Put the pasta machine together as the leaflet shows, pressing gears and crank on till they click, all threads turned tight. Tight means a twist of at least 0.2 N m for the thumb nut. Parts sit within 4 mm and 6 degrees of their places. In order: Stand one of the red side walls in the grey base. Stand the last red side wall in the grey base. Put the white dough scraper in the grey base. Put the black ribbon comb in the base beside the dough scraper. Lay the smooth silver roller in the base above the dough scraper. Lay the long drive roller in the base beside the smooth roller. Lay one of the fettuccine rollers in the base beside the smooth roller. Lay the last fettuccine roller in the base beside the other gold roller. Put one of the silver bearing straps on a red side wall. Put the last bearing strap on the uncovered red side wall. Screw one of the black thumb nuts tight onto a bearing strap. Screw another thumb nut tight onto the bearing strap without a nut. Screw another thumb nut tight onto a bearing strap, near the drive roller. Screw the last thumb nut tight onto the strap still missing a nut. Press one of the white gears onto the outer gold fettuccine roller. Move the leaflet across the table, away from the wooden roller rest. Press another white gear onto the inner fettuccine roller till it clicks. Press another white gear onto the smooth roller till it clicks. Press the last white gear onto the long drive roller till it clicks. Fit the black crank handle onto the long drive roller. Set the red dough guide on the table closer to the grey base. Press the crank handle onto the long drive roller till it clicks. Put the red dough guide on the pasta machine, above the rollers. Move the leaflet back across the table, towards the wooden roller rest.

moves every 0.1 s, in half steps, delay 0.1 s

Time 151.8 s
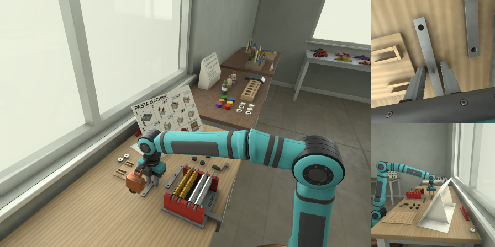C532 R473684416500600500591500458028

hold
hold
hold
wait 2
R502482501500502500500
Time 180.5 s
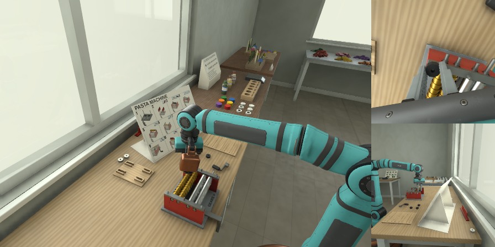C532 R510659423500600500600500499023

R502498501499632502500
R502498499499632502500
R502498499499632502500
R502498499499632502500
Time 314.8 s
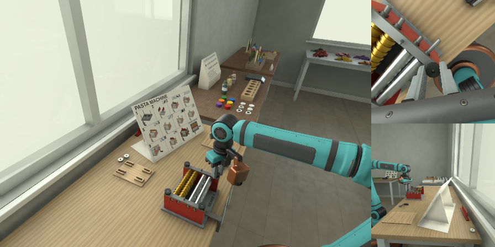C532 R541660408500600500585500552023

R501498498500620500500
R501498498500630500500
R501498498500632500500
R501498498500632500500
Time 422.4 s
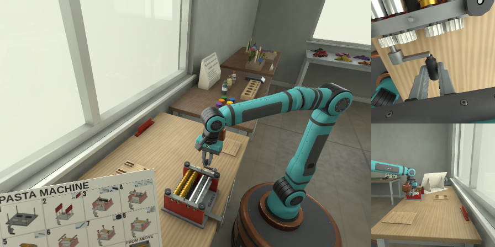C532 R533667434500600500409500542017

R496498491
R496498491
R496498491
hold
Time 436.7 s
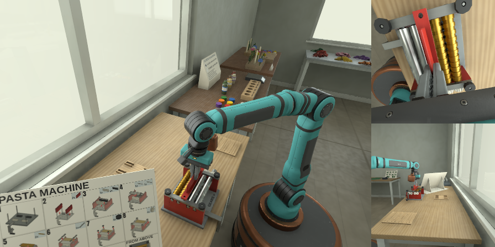C532 R517652396500600500409500542003

R502508501
R502508501
R504508501
R504506501
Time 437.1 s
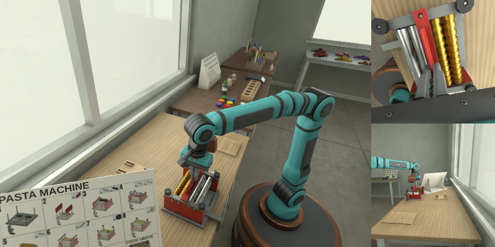C532 R517654396500600500409500542003

hold
hold
R502482501
R501464502
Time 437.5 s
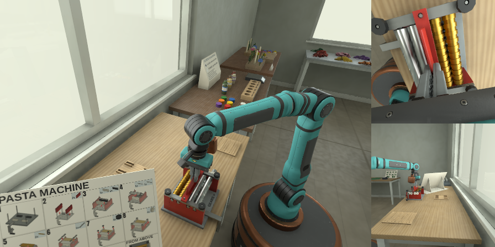C532 R517655396500600500409500543003

R496448515
R486448534
R469456566
R453466591
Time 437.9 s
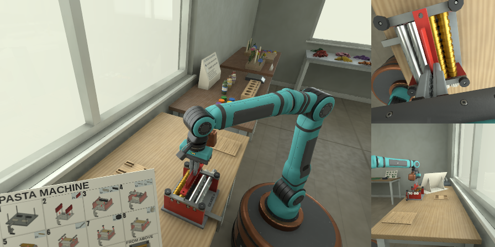C532 R515647400500600500409500543003

R446478607
R449486604
R458494588
R465498573
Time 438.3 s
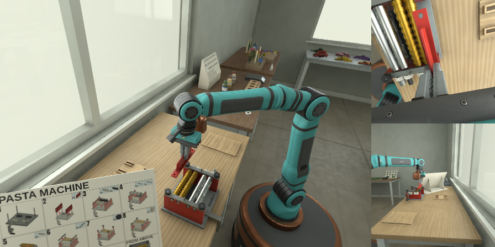C532 R505644417501600500409501542003

R464504575
R456514589
R451536600
R451562600
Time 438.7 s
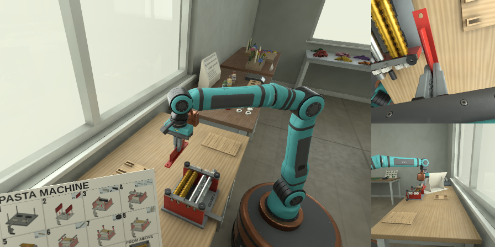C532 R498646431500600500409500542003

R460588582
R471606565
R483610539
R491602523
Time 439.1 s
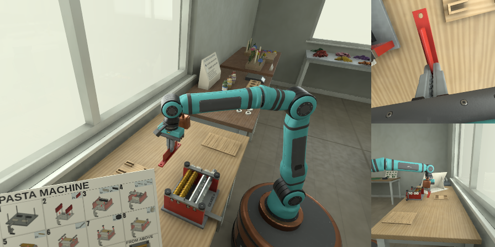C532 R490662445500600500409500542003

R497578510
R501554504
R502528501
hold
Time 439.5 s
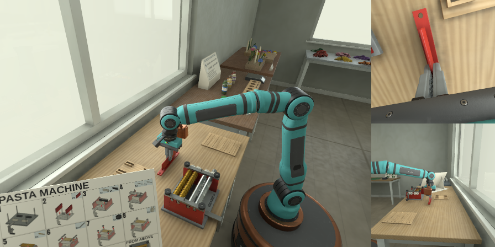C532 R489676447500600500409500543003

hold
R504496501
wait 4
R502494501
hold
hold
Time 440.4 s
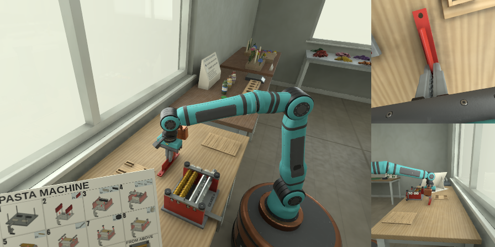C532 R489677447500600500409500543003

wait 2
R503500503
R503504503
R502508501
R502508501
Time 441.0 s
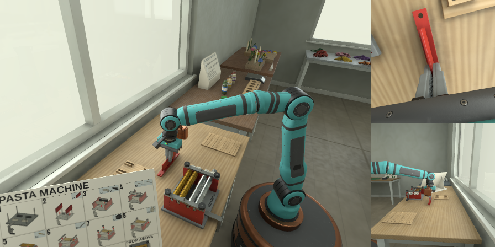C532 R489677448500600500409500542003

R502508501
R502506501
R502496501
R502496501
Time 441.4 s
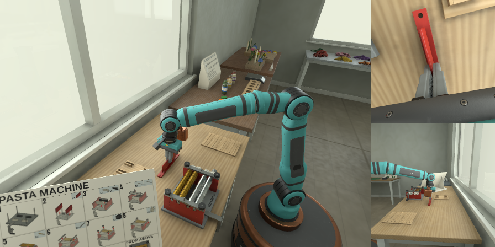C532 R489678447500600500409500543003

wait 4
R502496501500500500513
hold
hold
hold
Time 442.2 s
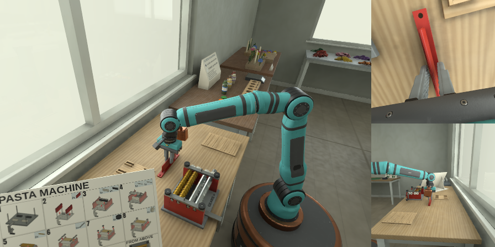C532 R489678447500600500410500543016

R504496501
R504480501
R504460501
R504444501
R506438502500500500503
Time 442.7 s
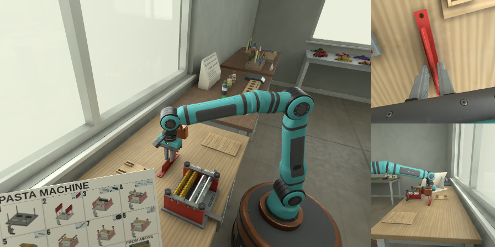C532 R489675447500600500410500543016

R520430502498500501500
R541422503496500501506
R567430505495500503500
R586448506495500505500
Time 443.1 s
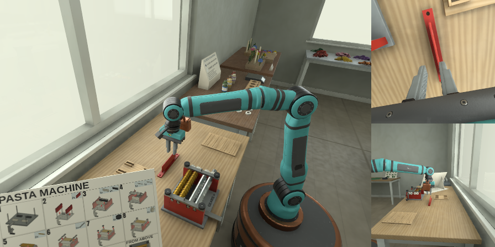C532 R493663448500600499409500543022

R584472503495500505500
R576486503493500502506
R580496496493500502500
R596498486491500502500
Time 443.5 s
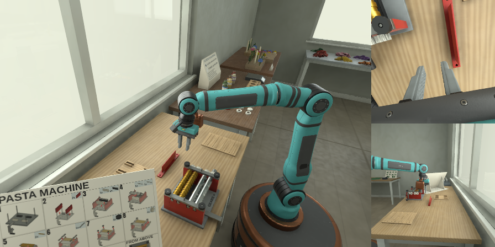C532 R507658448498600495409500543028

R610496465490498505500
R607496445488498505500
R587498437491500504500
R566498436493500502503
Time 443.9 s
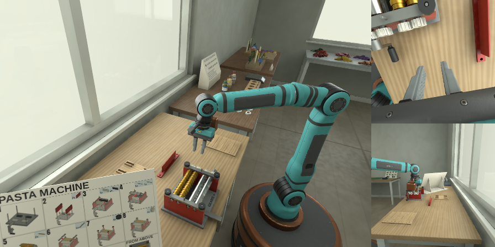C532 R525658442495599489409500542028

R549498437493500502500
R544496432493500502500
R546498428493500504500
R546496426493500504500
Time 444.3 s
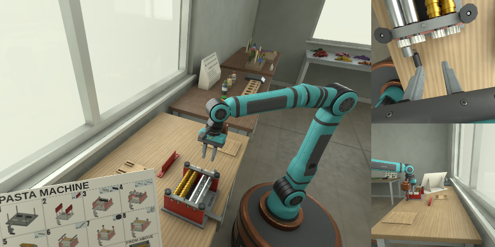C532 R534658430493599485409500542031

R537504442
R525510463496498501500
R511510484
R505506495
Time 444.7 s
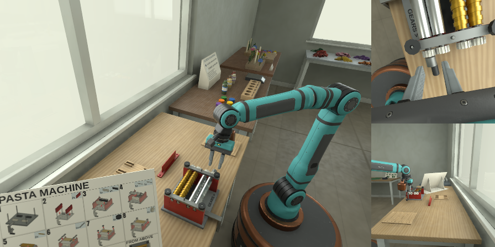C532 R540659421492598483409500542031

R504500499
hold
hold
R503512503
R503528503500502500500
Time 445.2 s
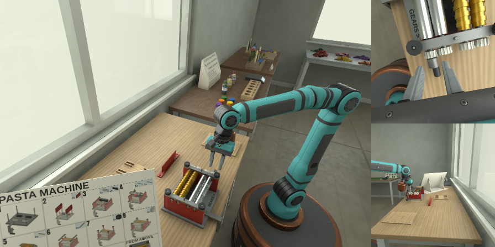C532 R541660420492598482409500542031

R504538501
R501534498
R501522498
hold
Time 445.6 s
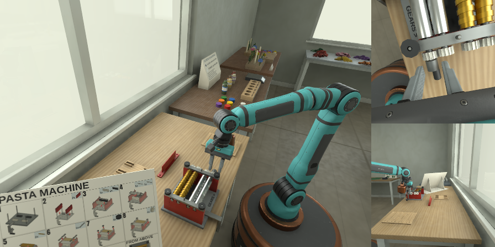C532 R541665420492598482409500542031

hold
R502496501500500500469
hold
hold
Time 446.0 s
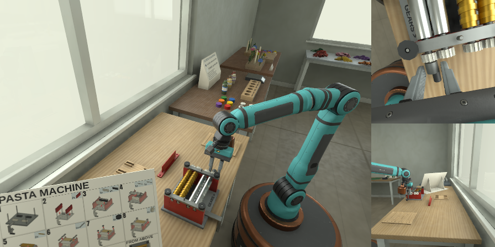C532 R540667420492598482409500542020

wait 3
R505496504
R506498508
R510498515
R511498520
